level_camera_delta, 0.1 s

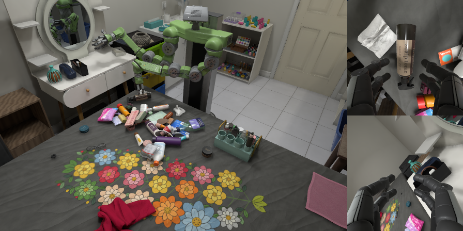R -612 699 1789, -72 17 -67, -37 72 59, 40, tips 18 -28 147, 18 28 146, -18 28 147, -18 -28 147. L -266 1070 1695, 1 100 0, 39 0 -92, 68, tips 18 42 147, 18 -42 147, -18 -42 146, -18 42 147. Base. Camera 1163, 2 62 79, 100 -3 0

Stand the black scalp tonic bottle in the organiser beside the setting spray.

R500500500500500500501t500500500i500500500m500500500r500500500 L501532499500500500500t500501500i500500500m500500500r500499500
